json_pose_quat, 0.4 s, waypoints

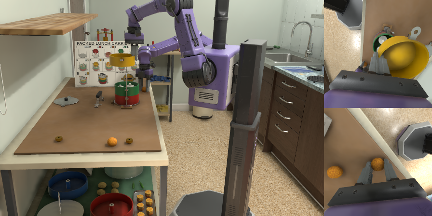R 519 -162 29, 0 0 -100, -100 1 0, 35. L 465 55 255, 0 0 -100, 86 50 0, 4. Base. Camera -304 1433 536, 38 -86 -33, -91 -41 2
{"right": {"position": [0.519, -0.162, 0.029], "rotation": [0.001, -0.703, 0.711, 0.002], "gripper": 0.035}, "left": {"position": [0.465, 0.055, 0.255], "rotation": [0.000, 0.498, 0.867, 0.002], "gripper": 0.004}, "base": [0.000, 0.000, 0.000]}

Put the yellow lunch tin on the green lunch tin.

{"right": {"position": [0.520, -0.162, 0.029], "rotation": [0.002, -0.703, 0.711, 0.002], "gripper": 0.034}, "left": {"position": [0.453, 0.032, 0.201], "rotation": [0.001, 0.502, 0.865, -0.004], "gripper": 0.000}}
